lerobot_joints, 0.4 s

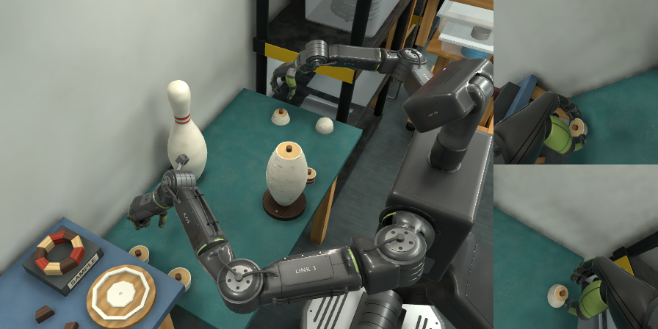R joints 70 63 -62 98 -124 74 -134, 554 -367 143, -1 0 -100, 97 -22 -1, 34, tips 15 22 124, 24 71 125, 7 72 125, -10 40 66, -21 39 60. L joints 80 39 -77 76 50 -74 58, 650 273 121, 0 0 -100, -94 -34 0, 34, tips 15 -22 124, 24 -71 125, 6 -71 125, -10 -40 66, -21 -39 59. Torso joints 279. Base. Camera 78 777 1128, 32 -59 -74, -88 -47 -1
{"right_j1.pos": 69.6, "right_j2.pos": 62.9, "right_j3.pos": -62.3, "right_j4.pos": 97.7, "right_j5.pos": -123.6, "right_j6.pos": 74.4, "right_j7.pos": -134.2, "right_grip.pos": 36, "right_thumb_x.pos": 15.3, "right_thumb_y.pos": 22.4, "right_thumb_z.pos": 124.3, "right_index_x.pos": 23.9, "right_index_y.pos": 71.3, "right_index_z.pos": 124.9, "right_middle_x.pos": 6.5, "right_middle_y.pos": 71.8, "right_middle_z.pos": 124.7, "right_ring_x.pos": -9.7, "right_ring_y.pos": 40.3, "right_ring_z.pos": 66.0, "right_little_x.pos": -21.3, "right_little_y.pos": 39.4, "right_little_z.pos": 59.7, "left_j1.pos": 80.1, "left_j2.pos": 39.2, "left_j3.pos": -77.0, "left_j4.pos": 75.7, "left_j5.pos": 49.9, "left_j6.pos": -73.8, "left_j7.pos": 58.3, "left_grip.pos": 36, "left_thumb_x.pos": 14.7, "left_thumb_y.pos": -22.0, "left_thumb_z.pos": 124.3, "left_index_x.pos": 23.9, "left_index_y.pos": -71.0, "left_index_z.pos": 125.2, "left_middle_x.pos": 6.5, "left_middle_y.pos": -71.4, "left_middle_z.pos": 125.1, "left_ring_x.pos": -10.2, "left_ring_y.pos": -39.9, "left_ring_z.pos": 65.9, "left_little_x.pos": -21.1, "left_little_y.pos": -39.3, "left_little_z.pos": 59.4, "t1.pos": 279.1, "forward.pos": 0.0, "left.pos": 0.0, "turn_left.pos": 0.0}

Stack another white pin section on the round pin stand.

{"right_j1.pos": 64.4, "right_j2.pos": 62.1, "right_j3.pos": -64.3, "right_j4.pos": 92.6, "right_j5.pos": -128.7, "right_j6.pos": 67.7, "right_j7.pos": -131.1, "right_grip.pos": 36, "right_thumb_x.pos": 15.2, "right_thumb_y.pos": 22.5, "right_thumb_z.pos": 124.3, "right_index_x.pos": 23.9, "right_index_y.pos": 71.4, "right_index_z.pos": 124.9, "right_middle_x.pos": 6.5, "right_middle_y.pos": 71.7, "right_middle_z.pos": 124.7, "right_ring_x.pos": -9.8, "right_ring_y.pos": 39.5, "right_ring_z.pos": 65.4, "right_little_x.pos": -20.7, "right_little_y.pos": 39.5, "right_little_z.pos": 59.3, "left_j1.pos": 80.1, "left_j2.pos": 39.2, "left_j3.pos": -77.0, "left_j4.pos": 75.8, "left_j5.pos": 49.9, "left_j6.pos": -73.9, "left_j7.pos": 58.3, "left_grip.pos": 36, "left_thumb_x.pos": 14.6, "left_thumb_y.pos": -22.2, "left_thumb_z.pos": 124.3, "left_index_x.pos": 23.9, "left_index_y.pos": -71.4, "left_index_z.pos": 125.1, "left_middle_x.pos": 6.4, "left_middle_y.pos": -71.6, "left_middle_z.pos": 125.2, "left_ring_x.pos": -10.3, "left_ring_y.pos": -40.3, "left_ring_z.pos": 65.2, "left_little_x.pos": -20.8, "left_little_y.pos": -39.3, "left_little_z.pos": 59.2, "t1.pos": 279.1, "forward.pos": 0.0, "left.pos": -0.1, "turn_left.pos": 0.0}
